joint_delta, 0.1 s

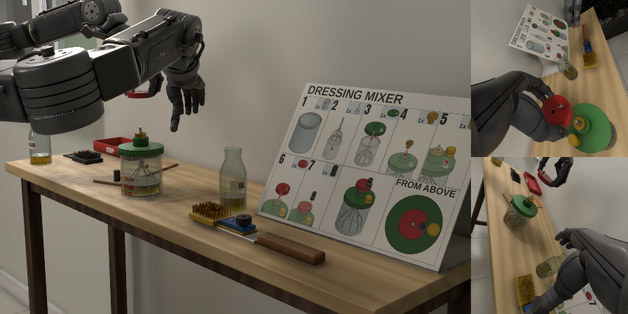R joints 128 87 -114 115 110 -62 -19, 446 -319 209, 7 7 -100, 70 71 10, 81, tips 13 -25 94, 17 104 95, 3 104 96, -11 105 93, -24 99 76. L joints 97 20 -77 87 91 -69 9, 535 -56 239, 0 0 -100, -50 87 0, 46, tips 13 -9 105, 20 -67 105, 5 -67 105, -8 -35 47, -18 -35 43. Torso joints 683. Base. Camera -256 -1255 394, 65 73 -21, 74 -67 1

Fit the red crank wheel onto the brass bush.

Ri500500500r500500500l500501499 L490501494509490511506486t502466491i498519496m500517495r500501501l500500500 B500500500
